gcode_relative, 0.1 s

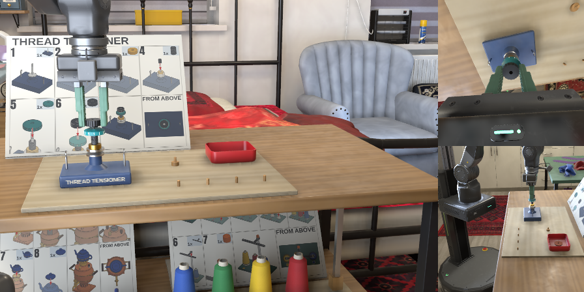R 526 22 127, -1 0 -100, 48 -88 0, 28. Camera -282 -607 328, 88 40 -24, 42 -91 0

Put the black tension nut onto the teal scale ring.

G91 G1 X0.0 Y0.0 Z0.0 A0.0 B0.0 C0.0 S0.7
